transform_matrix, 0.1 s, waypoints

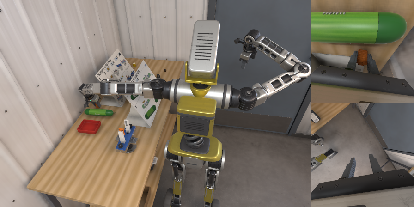R 405 -220 1183, 31 0 -95, 88 -38 29, 40. L 192 761 866, 33 -3 -94, 10 100 0, 27. Base. Camera -864 -89 1883, 72 27 -63, 29 -95 -7
right matrix: 0.361 0.879 0.312 0.405 0.925 -0.380 0.002 -0.220 0.120 0.288 -0.950 1.183; gripper: 0.040
left matrix: -0.937 0.099 0.335 0.192 0.093 0.995 -0.033 0.761 -0.336 0.000 -0.942 0.866; gripper: 0.027
base: 0.000 0.000 0.000

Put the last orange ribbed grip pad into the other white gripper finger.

right matrix: 0.361 0.878 0.314 0.405 0.924 -0.382 0.007 -0.221 0.126 0.288 -0.949 1.183
left matrix: -0.937 0.099 0.334 0.191 0.093 0.995 -0.033 0.761 -0.336 0.000 -0.942 0.880; gripper: 0.017
